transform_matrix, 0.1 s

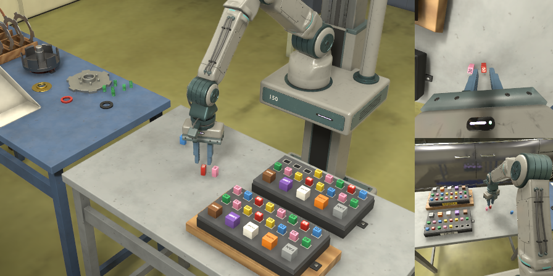R 627 -10 54, 1 1 -100, 44 -90 0, 25. Camera 1736 888 1107, -65 -51 -57, -62 78 0
matrix: 0.900 0.436 0.007 0.627 0.435 -0.900 0.009 -0.010 0.010 -0.005 -1.000 0.054; gripper: 0.025

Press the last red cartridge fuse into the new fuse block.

matrix: 0.904 0.428 0.007 0.627 0.428 -0.904 0.008 -0.010 0.010 -0.005 -1.000 0.042
